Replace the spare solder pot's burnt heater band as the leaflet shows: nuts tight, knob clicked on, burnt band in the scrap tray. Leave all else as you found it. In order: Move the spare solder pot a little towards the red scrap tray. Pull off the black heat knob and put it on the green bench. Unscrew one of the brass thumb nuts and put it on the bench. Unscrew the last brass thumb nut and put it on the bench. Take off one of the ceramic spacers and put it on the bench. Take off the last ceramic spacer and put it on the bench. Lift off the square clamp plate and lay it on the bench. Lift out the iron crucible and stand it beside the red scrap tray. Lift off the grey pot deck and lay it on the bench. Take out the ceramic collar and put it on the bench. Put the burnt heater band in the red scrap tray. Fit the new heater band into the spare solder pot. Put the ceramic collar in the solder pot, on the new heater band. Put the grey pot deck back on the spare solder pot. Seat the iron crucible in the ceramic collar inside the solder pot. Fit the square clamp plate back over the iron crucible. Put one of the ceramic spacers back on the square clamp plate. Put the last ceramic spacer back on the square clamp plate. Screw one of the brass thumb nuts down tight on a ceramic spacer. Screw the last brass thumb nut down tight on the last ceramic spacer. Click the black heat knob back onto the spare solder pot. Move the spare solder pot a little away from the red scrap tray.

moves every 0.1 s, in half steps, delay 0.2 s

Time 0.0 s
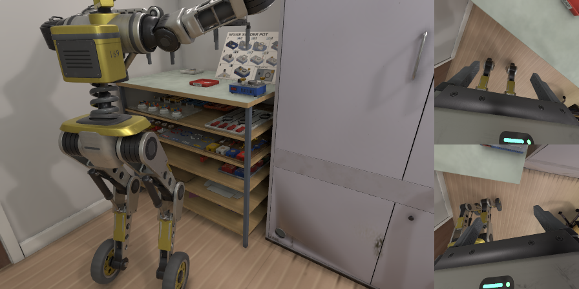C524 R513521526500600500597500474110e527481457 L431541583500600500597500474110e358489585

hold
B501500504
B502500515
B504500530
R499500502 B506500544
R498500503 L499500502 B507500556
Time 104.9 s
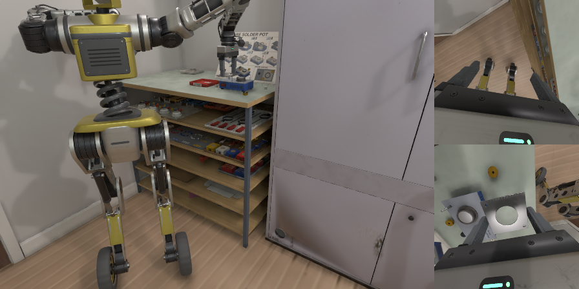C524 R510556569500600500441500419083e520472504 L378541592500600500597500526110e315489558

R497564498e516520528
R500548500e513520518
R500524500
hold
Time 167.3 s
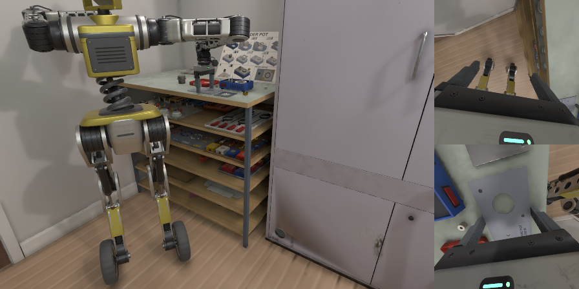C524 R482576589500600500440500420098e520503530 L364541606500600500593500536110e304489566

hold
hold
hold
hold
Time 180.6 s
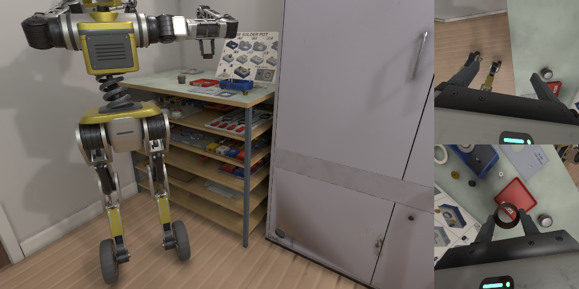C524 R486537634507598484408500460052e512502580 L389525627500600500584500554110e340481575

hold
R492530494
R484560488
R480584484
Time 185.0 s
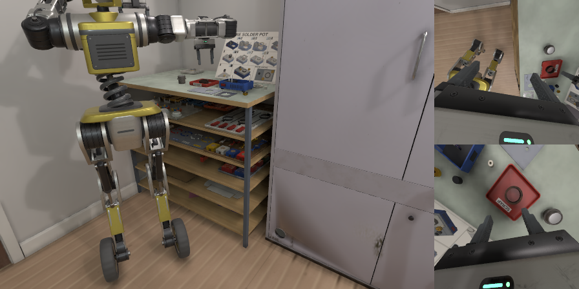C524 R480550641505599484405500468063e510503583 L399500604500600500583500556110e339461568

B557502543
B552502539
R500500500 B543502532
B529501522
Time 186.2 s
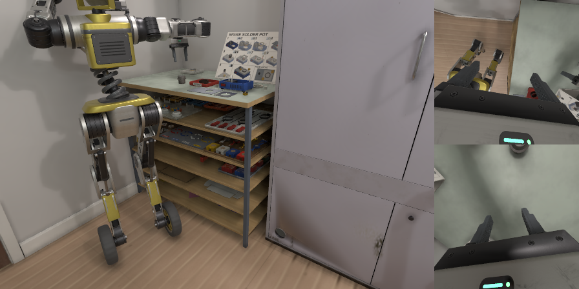C524 R441550683508599485412500452063e480503634 L368500633500600500572500570110e314461588

hold
R504496527511510506500
R512492556521518509500
R518500581525522510500
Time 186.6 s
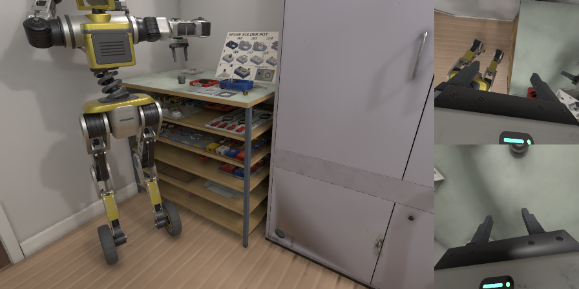C524 R441550684508599485412500452063e480503634 L368500633500600500572500570110e314461588

R519514592527522511500
R522524597527522511500
R522528597528524510500
R522530597528524507500
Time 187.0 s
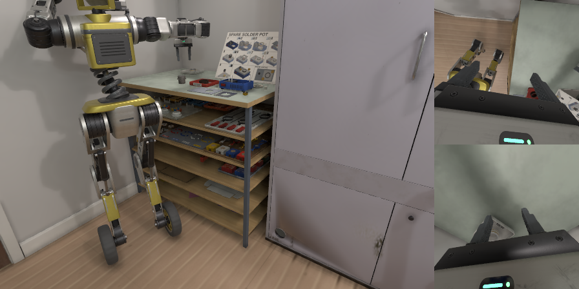C524 R445551701499600503405500467063e479503635 L368500634500600500572500570110e314461588

R523532596529522505500
R525536594530522504500
R523540590530524504500
R518542576529524502500
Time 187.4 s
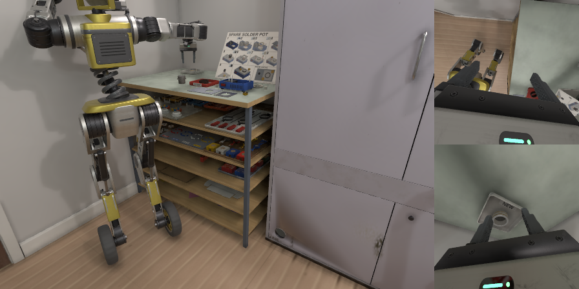C524 R450557722496597524401500484063e475507639 L368500634500600500572500570110e314461588

R513540557527522501500
R509524530518512499500
R503508510508504499500
hold
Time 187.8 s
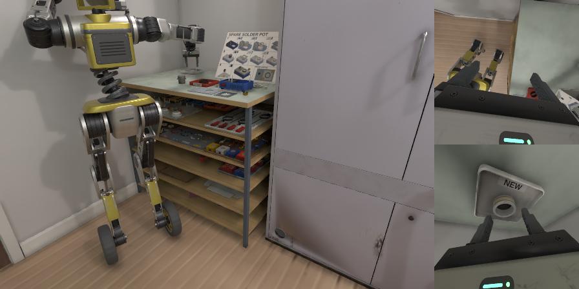C524 R454565736499591542400500500063e471511643 L368500634500600500572500570110e314461588

hold
R503518502
R503532505
R500538503
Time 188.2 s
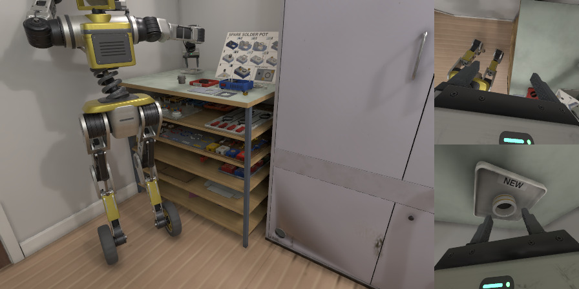C524 R454566736500590544400500500063e471511642 L368500633500600500572500570110e314461588

R499532502
R498520499
hold
hold
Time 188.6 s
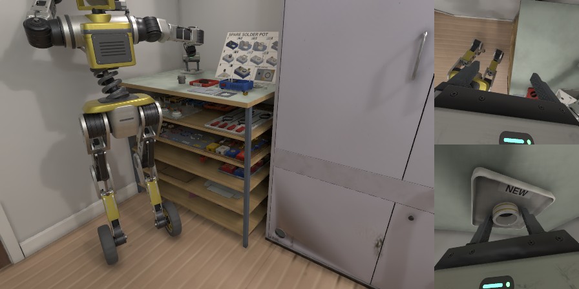C524 R455573737500590544400500500063e470513643 L368500633500600500572500570110e314461588

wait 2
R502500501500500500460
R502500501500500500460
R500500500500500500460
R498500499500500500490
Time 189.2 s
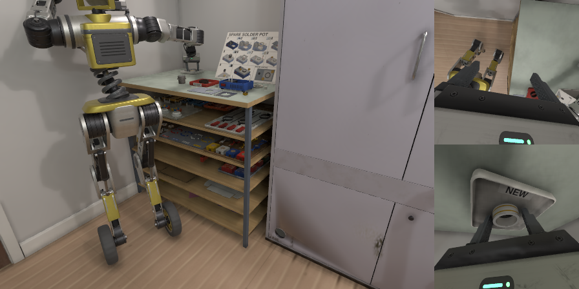C524 R455573737500590544400500500061e470513643 L368500633500600500572500570110e314461588

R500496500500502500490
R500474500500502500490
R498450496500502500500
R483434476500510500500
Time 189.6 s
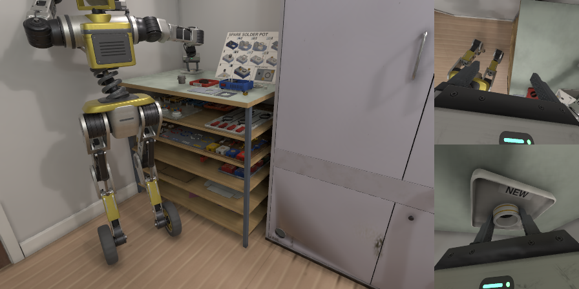C524 R455573737500590544400500501053e470513643 L368500634500600500572500570110e314461588

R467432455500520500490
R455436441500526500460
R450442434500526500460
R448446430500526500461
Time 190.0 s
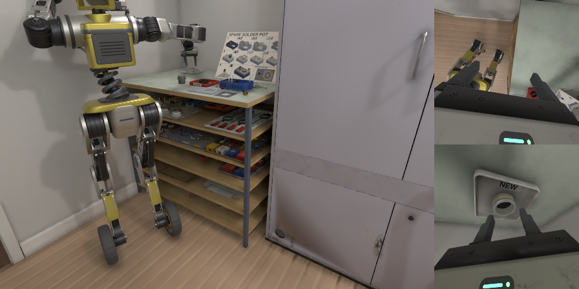C524 R451561732504590544400500508054e474509640 L368500634500600500572500570110e314461588

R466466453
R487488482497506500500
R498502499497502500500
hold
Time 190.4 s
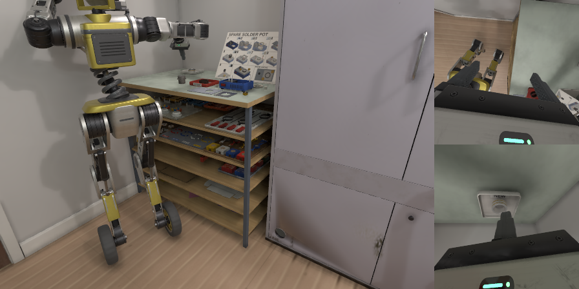C524 R442550719511589543403500524000e477505637 L368500633500600500572500570110e314461588

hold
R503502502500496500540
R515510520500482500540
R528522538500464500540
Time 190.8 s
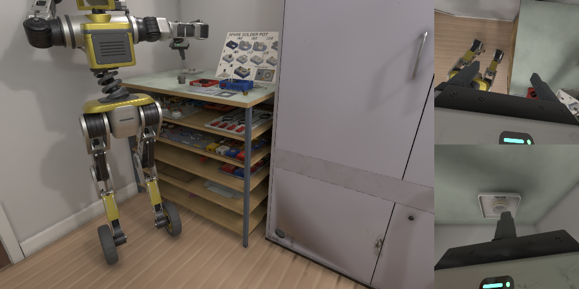C524 R441550719511590542403500525000e477506637 L368500633500600500572500570110e314461588

R538542551500456500522
R542558557500454500500
R535560549502454501500
R525552536502456501500
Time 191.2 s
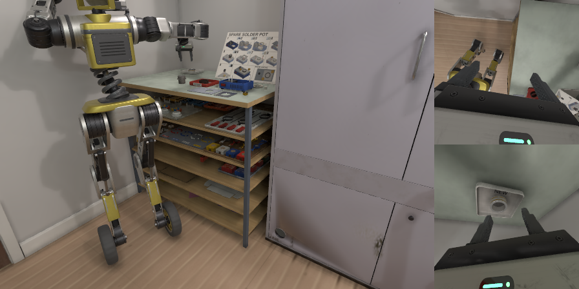C524 R447555726502590544400500504062e477506637 L368500633500600500572500570110e314461588

R513532518503472500500
R505512507
R500500500500498500500
hold
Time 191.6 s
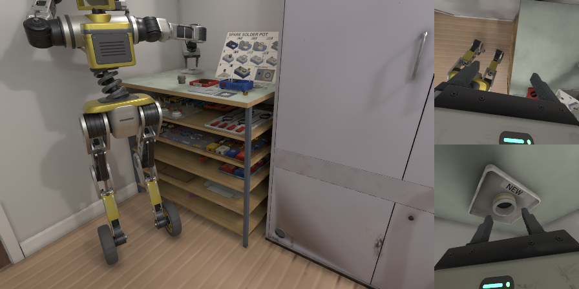C524 R453566734489590543403500475062e473510640 L368500634500600500572500570110e314461588

hold
R500516500
R500532500
R500538500
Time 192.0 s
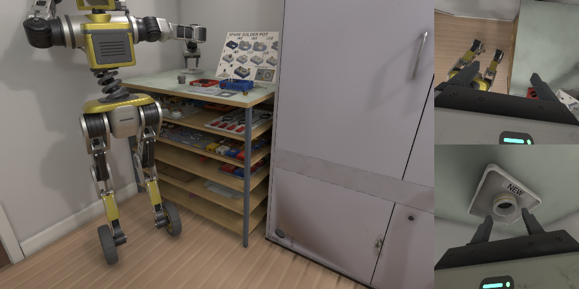C524 R453566734489590542403500474062e473510640 L368500634500600500572500570110e314461588

R500530500
R501518498
hold
hold
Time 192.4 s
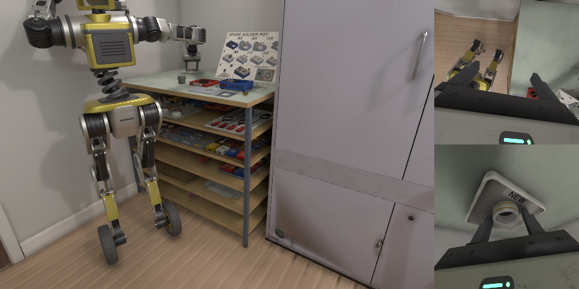C524 R453572734489590543403500474062e473512641 L368500634500600500572500570110e314461588

hold
R500500500500500500460
R500500500500500500460
R500500500500500500460
R500500500500500500490
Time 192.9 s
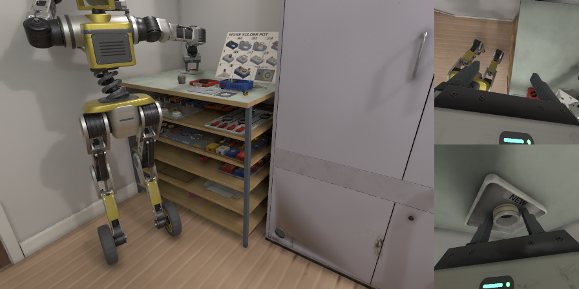C524 R453573734489590543403500474061e473512641 L368500633500600500572500570110e314461588

R502486501500500500490
R500464500500500500490
R490442490500510500500
R477432468500526500500
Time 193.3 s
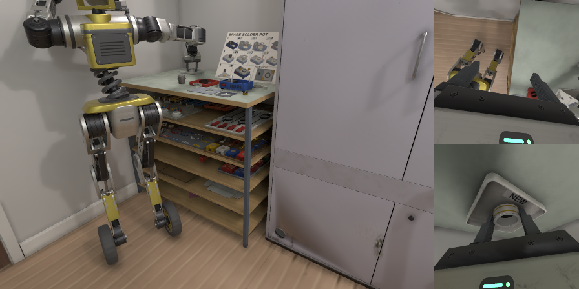C524 R453572734489590542403500475053e473512641 L368500634500600500572500570110e314461588

R463432453500536500500
R457438442500540500500
R453444437500540500500
R450446434498540499500
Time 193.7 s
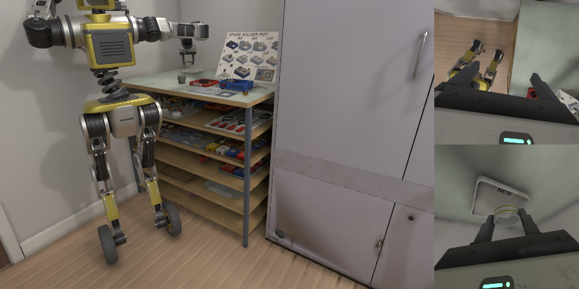C524 R447558727497590544400500494053e477507637 L368500633500600500572500570110e314461588

R448448433497540500500
R447450432499540502500
R447454429500540500500
R445456428500540500500
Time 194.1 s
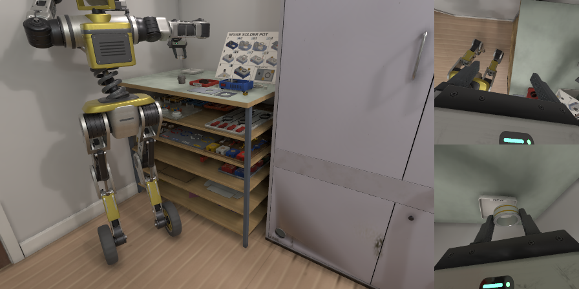C524 R437546713510590543403500523053e479504635 L368500634500600500572500570110e314461588

R448468433497540500500
R455484441497540500500
R468494457498532499500
R483498479
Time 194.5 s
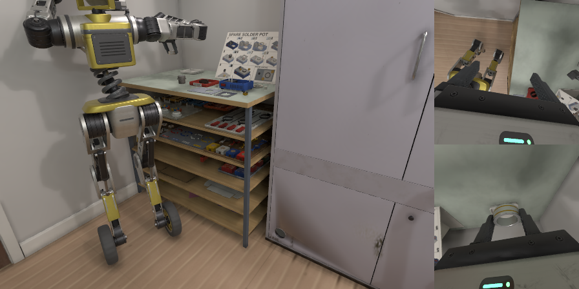C524 R426538698522590538413500550053e474506640 L368500633500600500572500570110e314461588

hold
hold
hold
hold
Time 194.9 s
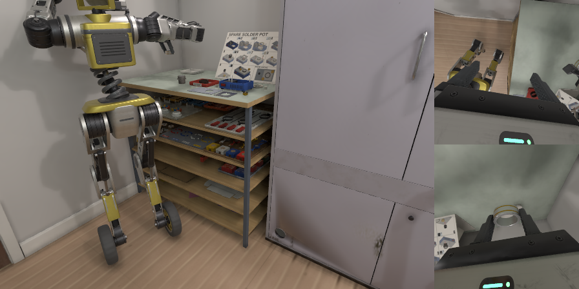C524 R423538694526590536419500559053e470508644 L368500634500600500572500570110e314461588

B499500497
B497500489
B494500478
R504500498 B490500465
L503500500 B487501454
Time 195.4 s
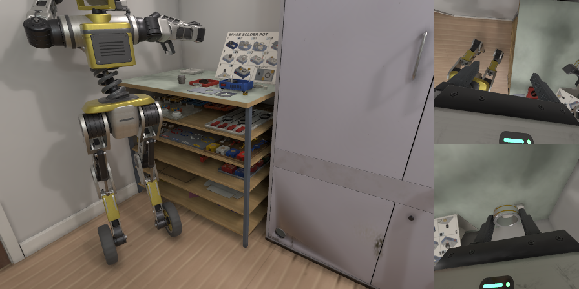C524 R426538693527590535420501560053e471508642 L370500633500600500573500568110e315461588

R504498498502502501500 B484501444
R501498498 B482501436
L501500498 B480501430
R501500498 B479501425
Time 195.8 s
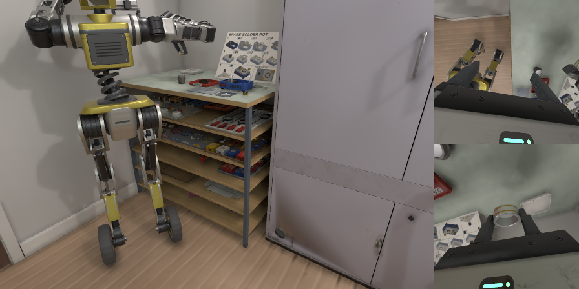C524 R450538680532590531430500572053e486508625 L386500629500600500582500557110e323461592

B478502422
B478502421
B478502422
B479501424
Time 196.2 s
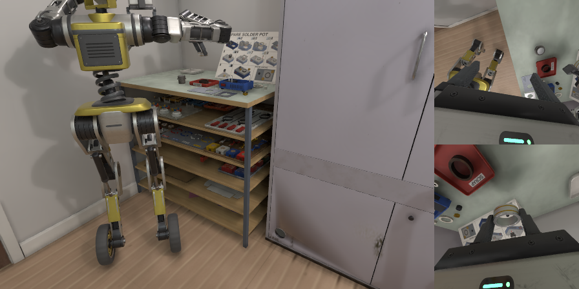C524 R482538653538590523448500586053e504508592 L408500618500600500593500537110e339461596

B480501429
B482501436
B485501444
B487501454
